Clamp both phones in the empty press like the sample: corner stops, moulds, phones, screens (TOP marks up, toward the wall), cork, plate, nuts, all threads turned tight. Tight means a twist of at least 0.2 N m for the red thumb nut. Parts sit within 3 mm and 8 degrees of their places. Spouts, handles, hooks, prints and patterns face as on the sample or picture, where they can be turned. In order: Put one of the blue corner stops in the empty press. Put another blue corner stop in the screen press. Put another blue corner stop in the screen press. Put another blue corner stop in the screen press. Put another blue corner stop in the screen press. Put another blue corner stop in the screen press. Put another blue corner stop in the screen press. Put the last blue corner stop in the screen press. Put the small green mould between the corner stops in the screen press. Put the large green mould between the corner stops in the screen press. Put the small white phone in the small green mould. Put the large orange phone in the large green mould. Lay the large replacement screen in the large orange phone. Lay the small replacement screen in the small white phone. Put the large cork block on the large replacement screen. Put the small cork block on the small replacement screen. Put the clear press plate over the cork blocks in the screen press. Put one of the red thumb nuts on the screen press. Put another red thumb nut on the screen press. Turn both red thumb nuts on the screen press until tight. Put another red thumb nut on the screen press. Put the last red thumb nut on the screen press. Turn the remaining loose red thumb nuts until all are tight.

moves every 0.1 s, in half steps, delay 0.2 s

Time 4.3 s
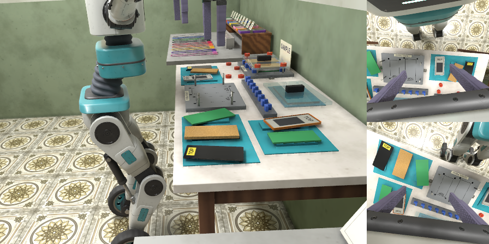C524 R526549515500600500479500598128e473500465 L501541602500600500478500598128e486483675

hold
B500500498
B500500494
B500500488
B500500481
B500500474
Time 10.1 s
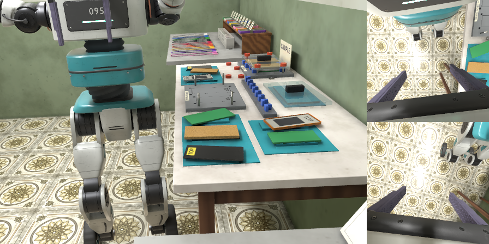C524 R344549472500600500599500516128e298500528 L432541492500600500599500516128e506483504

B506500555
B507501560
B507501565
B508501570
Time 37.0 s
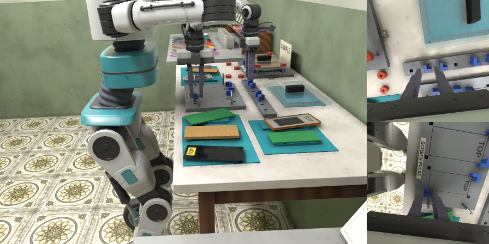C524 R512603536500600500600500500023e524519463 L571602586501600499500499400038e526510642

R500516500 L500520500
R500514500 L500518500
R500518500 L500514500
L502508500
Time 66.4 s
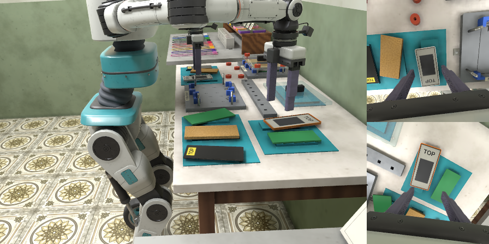C524 R573594466499600501518501402081e505517437 L517601623500600500507500400080e482516688

R520540452498526500500
R511524475498514500500
R505508491498506498500
hold
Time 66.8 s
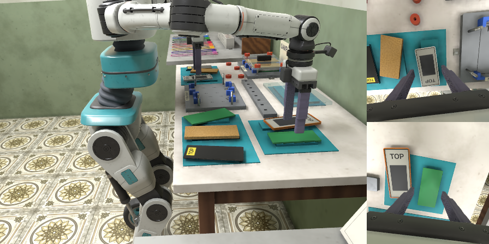C524 R577601457499600500501500400081e506521438 L517601623500600500508500400080e482516688

hold
hold
R500508500
R500516500
R500526500
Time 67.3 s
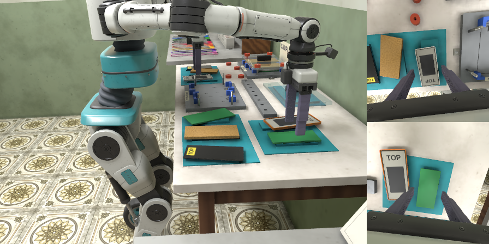C524 R577602457500600500501500400081e506521438 L517601623500600500508500400080e482516688

R502530500
R502526500
R500520500
hold
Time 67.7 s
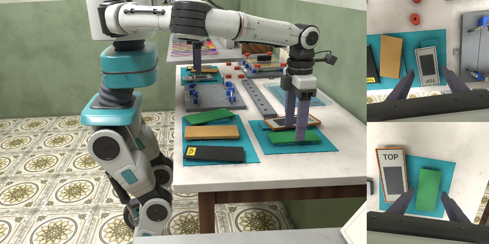C524 R577607457500600500501500400081e507523438 L517601623500600500507500400080e482516688

hold
R500500500
hold
R500500500500500500481
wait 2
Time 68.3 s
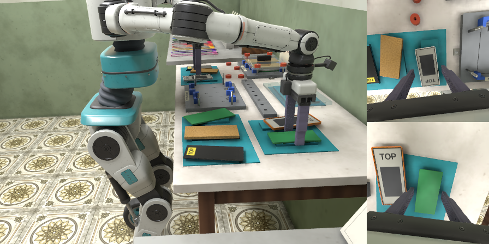C524 R577609457500600500501500400081e507524438 L517601623500600500507500400080e482516688

hold
hold
R500500500500500500496
hold
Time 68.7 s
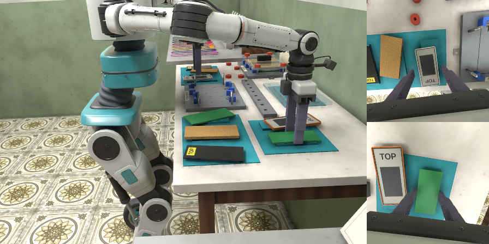C524 R577609457500600500501500400064e507524438 L517601623500600500508500400080e482516688

hold
R500498500
R500488500
R500472502
R495448509
R487428523
R474422545
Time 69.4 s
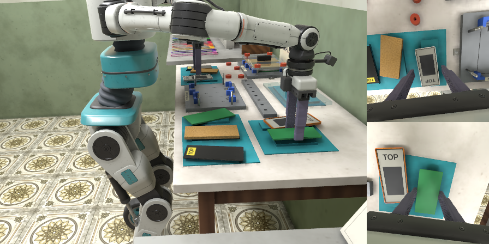C524 R577603458501600500501500400064e506521437 L517601623500600500508500400080e482516688

R462428564
R457452573
R454476579e498478502
R454492583
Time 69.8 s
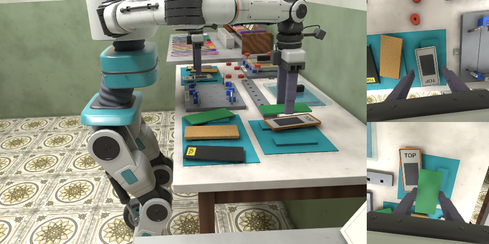C524 R569588473501600499501499400064e503515436 L517601623500600500508500400080e482516688

R454498583
R454500583
R454500581
R454500581
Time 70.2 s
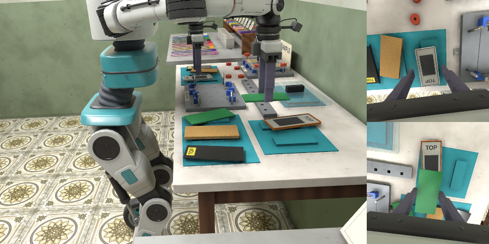C524 R559587491501600499501499400064e505513438 L517601623500600500507500400080e482516688

R454500583
R454500583
R454500583e530486538
R454500581
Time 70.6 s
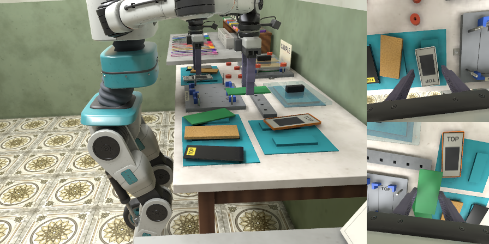C524 R548587509500600499501499400064e510512444 L517601623500600500507500400080e482516688

R454500581
R454500581
R454502581
R454514581
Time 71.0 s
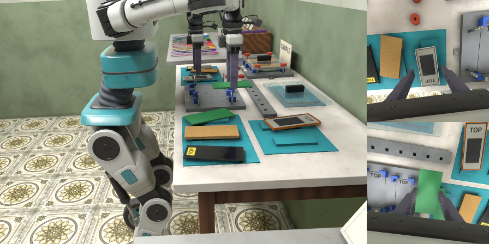C524 R540587525500600499500499400064e518509454 L517601623500600500507500400080e482516688

R456528579
R464544566
R472554549e522520549
R485546526
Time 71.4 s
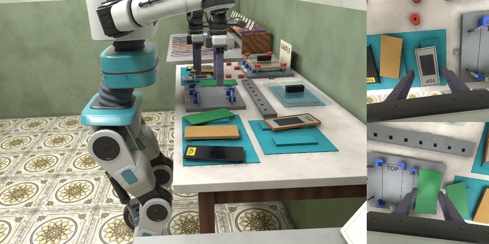C524 R530595542500600499501499400064e525511468 L517601623500600500507500400080e482516688

R495530509
R500514502
hold
hold
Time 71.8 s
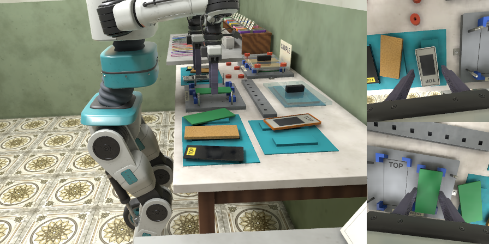C524 R529600545500600500501500400064e527514472 L517601623500600500507500400080e482516688

R500506500
R500514498500502500500
R500524498
R502528500
R500526502
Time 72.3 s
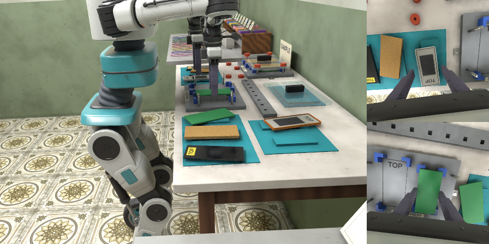C524 R529603545500600500500500400064e527516472 L517601623500600500507500400080e482516688

R500518500
R500510500
hold
hold
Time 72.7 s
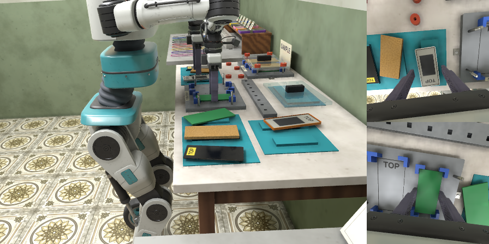C524 R529607545500600500500500400064e528518473 L517601623500600500508500400080e482516688

hold
R500500498500500500513
hold
R500500500
hold
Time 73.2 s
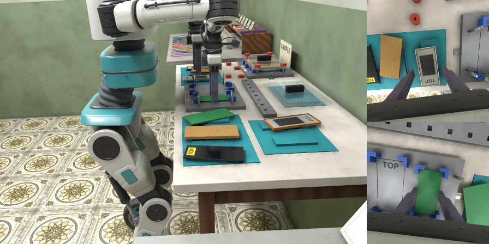C524 R529608545500600500500500400064e528518473 L517601623500600500508500400080e482516688

hold
hold
R500492500
R500478500
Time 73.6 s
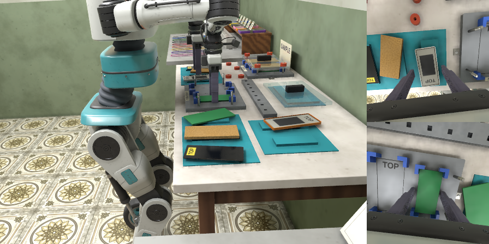C524 R529608545500600500500500400077e528518473 L517601623500600500507500400080e482516688

R499456494500498500516
R498432484500496500500
R495426461500490500500
R488438436500482500500
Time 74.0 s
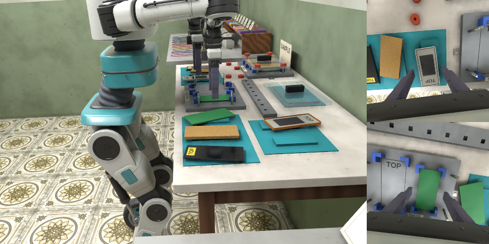C524 R528598543500600500501500400093e526513470 L517601623500600500507500400080e482516688

R484458415500478500500
R483480405500474500500e446490413
R483502403498474502500
R481516403498474502500
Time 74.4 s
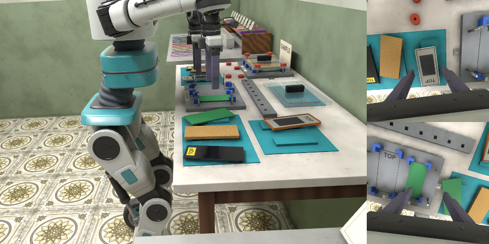C524 R525589524501600501520500402093e517509452 L517601623500600500508500400080e482516688

R482532411498476502500
R485550424500480502500
R490554448500486500500
R495540473498492500500 L500500500
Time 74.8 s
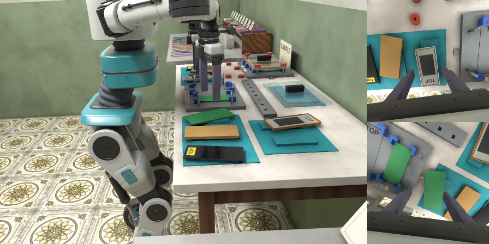C524 R521597506500600501535501406093e503515435 L517601623500600500508500400080e482516688

R499522492
R502510498
hold
hold
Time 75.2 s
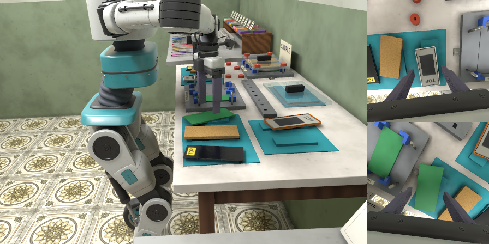C524 R521601504500600500538500407093e500518433 L517601623500600500508500400080e482516688

hold
R500506500
R500514500500502500500
R500524500
R500530500e506504503
